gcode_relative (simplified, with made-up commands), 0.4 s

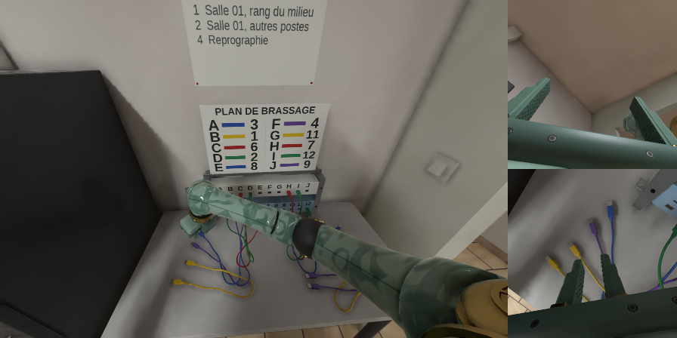R 549 -28 975, 30 16 -94, 46 -89 0, 24. L 219 349 1301, 0 -14 99, -90 -44 -6, 110. Base. Head -25 32. Camera 125 -38 1467, 77 -36 -53, -42 -91 0

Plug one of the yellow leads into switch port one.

T1 G91 G1 X-6.7 Y40.2 Z-84.4 A2.7 B-5.0 C22.0 S23.9
